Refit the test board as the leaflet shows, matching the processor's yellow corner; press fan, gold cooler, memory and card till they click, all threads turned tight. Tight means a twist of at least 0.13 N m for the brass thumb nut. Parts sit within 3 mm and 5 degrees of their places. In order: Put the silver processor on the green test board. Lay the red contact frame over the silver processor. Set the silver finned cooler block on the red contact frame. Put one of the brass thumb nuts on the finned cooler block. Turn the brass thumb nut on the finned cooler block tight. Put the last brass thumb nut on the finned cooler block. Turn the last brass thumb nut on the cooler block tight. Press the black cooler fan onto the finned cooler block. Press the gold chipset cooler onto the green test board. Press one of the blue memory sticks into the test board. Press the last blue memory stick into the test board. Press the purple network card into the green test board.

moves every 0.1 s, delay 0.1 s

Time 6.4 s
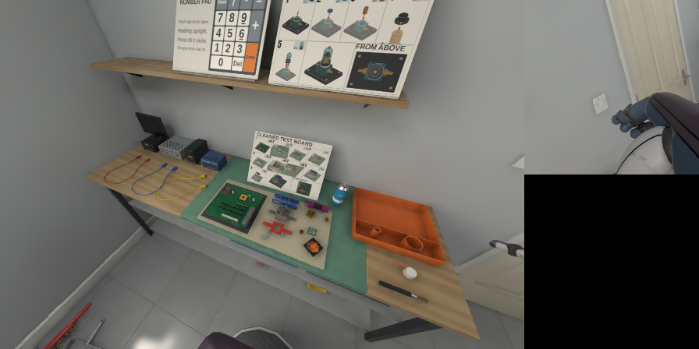C542 R611566284511545589597475501081t513490603i518589604m503590605r489590602l476588586e605566189 E537543

B519548559
B520555567
B521559572
B522561575
B522561575
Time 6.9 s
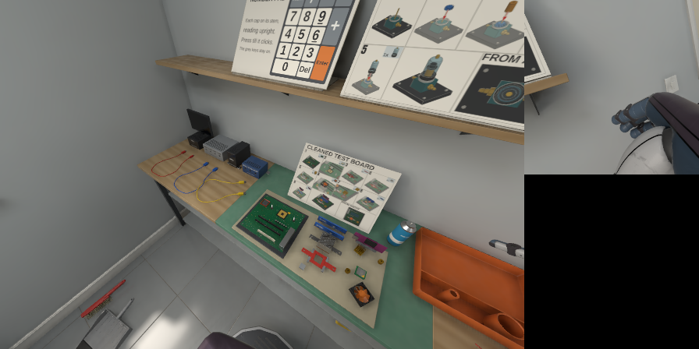C543 R611567284511545589597475501081t513490603i518589604m503590605r489590602l476588586e605566190 E537543

B522560574
B522559572
B520555567
B518549561
B516542552
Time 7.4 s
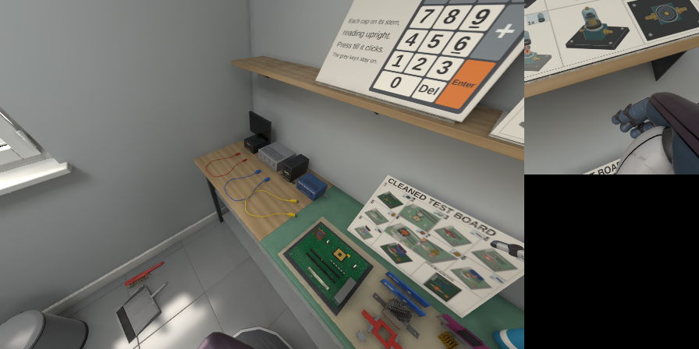C543 R611567283511545589597475501081t513490603i518589604m503590605r489590602l476588586e605566186 E537543

B514534542
B510525531
B506516520
hold
hold
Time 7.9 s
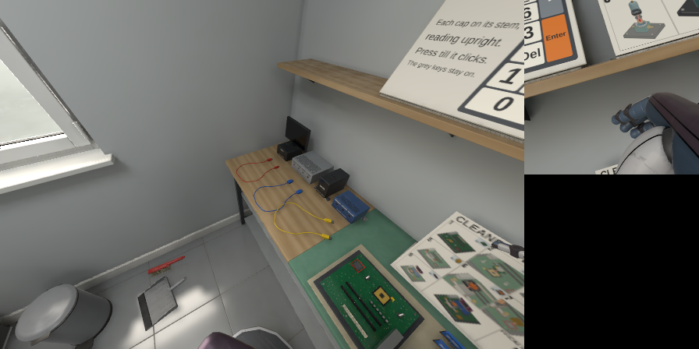C543 R612566283511545588597475501081t513490603i518589604m503590605r489590602l476588586e606565181 E537543

hold
hold
hold
hold
hold
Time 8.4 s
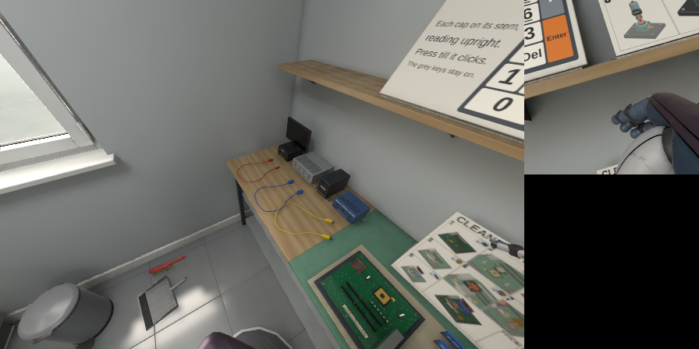C543 R611566284511545589597475501081t513490603i518589604m503590605r489590602l476588586e606566183 E537543

hold
hold
hold
hold
E498500
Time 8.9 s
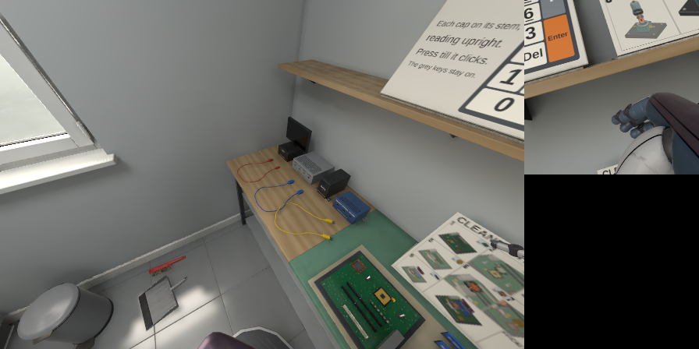C543 R611566283511545589597475501081t513490603i518589604m503590605r489590602l476588586e606566183 E537543

E485503
E461509
E429517
E398525
E373530
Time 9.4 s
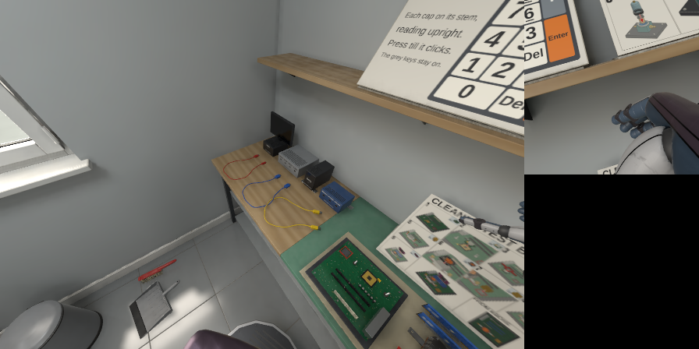C545 R599565305493545589595475520081t513490603i518589604m503590605r489590602l476588586e613565205 E526546

E355534
E347536
E349536
E360533
E382528
